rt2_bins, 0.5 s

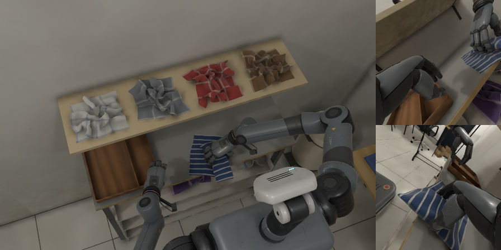R 474 -92 24, 0 0 -100, 3 100 0, 68, tips 17 5 124, 28 90 125, 6 89 125, -16 87 121. L 471 168 78, 41 -20 -89, -81 37 -46, 26, tips 16 -26 123, 25 -68 125, 6 -68 124, -14 -68 121. Base. Camera -73 291 1501, 44 -19 -88, -34 -94 3

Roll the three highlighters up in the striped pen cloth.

0 127 129 128 128 128 128 113 128 128 128 128 128 128 128 128 128 128 128 128 128 128 128 128 128 128 186 128 128 128 128 128 128 128 128 128 128 128 128 128 128 128
